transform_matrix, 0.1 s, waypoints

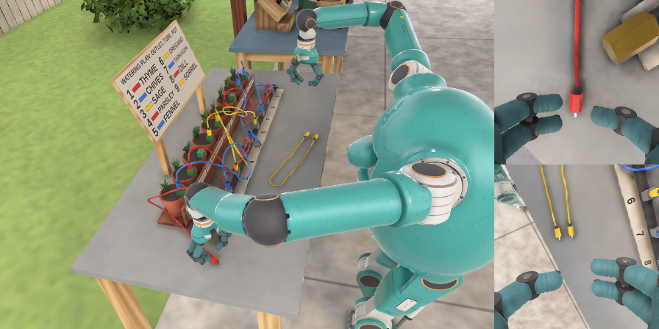R 370 -423 225, 1 1 -100, 94 -35 0, 26, tips 0 -22 129, 12 21 131, -12 21 130. L 539 234 34, 1 -1 -100, -60 -80 0, 26, tips 0 22 130, 12 -21 131, -12 -21 130. Base. Camera 198 842 933, 25 -72 -65, -96 -25 -8
right matrix: 0.349 0.937 0.007 0.370 0.937 -0.349 0.012 -0.423 0.014 0.002 -1.000 0.225; gripper: 0.026; thumb: 0.000 -0.022 0.129; index: 0.012 0.021 0.131; middle: -0.012 0.021 0.130
left matrix: 0.803 -0.596 0.009 0.539 -0.595 -0.803 -0.007 0.234 0.011 0.001 -1.000 0.034; gripper: 0.026; thumb: 0.000 0.022 0.130; index: 0.012 -0.021 0.131; middle: -0.012 -0.021 0.130
base: 0.000 0.000 0.000

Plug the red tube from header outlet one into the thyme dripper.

right matrix: 0.345 0.939 0.010 0.370 0.938 -0.345 0.013 -0.423 0.016 0.004 -1.000 0.225; gripper: 0.027; middle: -0.012 0.022 0.131
left matrix: 0.810 -0.586 0.011 0.538 -0.586 -0.810 -0.006 0.234 0.012 -0.002 -1.000 0.004; middle: -0.012 -0.022 0.131
base: 0.000 0.001 0.000
